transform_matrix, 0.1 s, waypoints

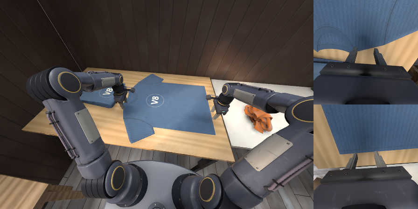R 502 -312 73, 0 0 -100, 100 0 0, 50. L 501 313 72, 0 0 -100, -100 0 0, 50. Base. Head 8 50. Camera 49 11 656, 64 9 -77, 14 -99 0
right matrix: 0.000 1.000 0.003 0.502 1.000 0.000 0.004 -0.312 0.004 0.003 -1.000 0.073; gripper: 0.050
left matrix: 0.002 -1.000 0.000 0.501 -1.000 -0.002 0.002 0.313 -0.002 0.000 -1.000 0.072; gripper: 0.050
base: 0.000 0.000 0.000
head: 0.141 0.871

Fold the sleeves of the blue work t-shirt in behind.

right matrix: 0.009 1.000 0.004 0.501 1.000 -0.009 0.004 -0.312 0.005 0.004 -1.000 0.066
left matrix: 0.016 -1.000 -0.001 0.501 -1.000 -0.016 0.002 0.313 -0.002 0.001 -1.000 0.065
head: 0.138 0.871
